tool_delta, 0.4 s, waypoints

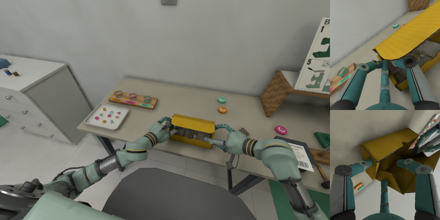R 218 509 337, -51 56 65, -44 -82 36, 64, tips 0 -42 147, 34 19 146, -34 17 146. L 38 497 412, 60 24 77, 80 -7 -60, 6, tips 0 13 147, -4 -14 143, -5 -3 145. Base. Head 16 45. Camera 595, 0 71 71, 100 0 0

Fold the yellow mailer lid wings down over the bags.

R499501502498499500499t500502500i501501500m500503500 L500503500498499499494t500485492i493518492m514509490 B500500500 E501500
